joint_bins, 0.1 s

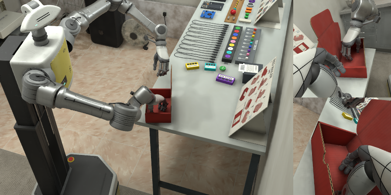R joints 75 21 -106 97 28 -39 73, 547 140 839, 0 -1 -100, 59 81 -1, 50, tips 13 18 135, 25 84 135, 6 84 135, -11 84 132. L joints 57 82 -89 88 -32 48 110, 529 359 953, -26 -18 -95, -53 85 -2, 49, tips 13 -18 135, 25 -84 135, 6 -84 135, -12 -84 132. Torso joints 789. Base. Camera 741 -1289 2240, -13 73 -67, 99 13 -4

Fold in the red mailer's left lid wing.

128 128 128 128 128 128 128 119 128 128 128 128 128 128 128 128 128 128 128 128 128 129 127 126 131 128 134 122 128 128 128 128 128 128 128 128 128 128 128 128 128 128 128 128
